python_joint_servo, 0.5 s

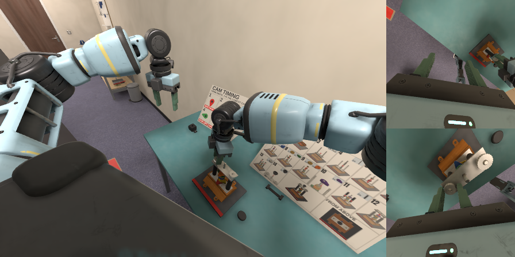R joints 113 -8 -114 75 -68 70 132, 423 99 169, -1 0 -100, -83 -56 1, 30. L joints 121 57 -97 97 104 -100 -139, 449 343 334, 0 0 -100, 1 -100 0, 70. Torso joints 513. Base. Camera 94 39 597, 68 35 -65, 46 -89 0
right.servo_j([1.968, -0.139, -1.987, 1.310, -1.188, 1.217, 2.307])
right.gripper.move(0.030)
left.servo_j([2.108, 0.998, -1.686, 1.691, 1.807, -1.751, -2.431])
left.gripper.move(0.070)
torso.move(0.513)
base.move(0.000, 0.000, 0.000)

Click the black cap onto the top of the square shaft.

right.servo_j([2.066, 0.052, -1.928, 1.616, -1.211, 1.240, 2.099])
right.gripper.move(0.043)
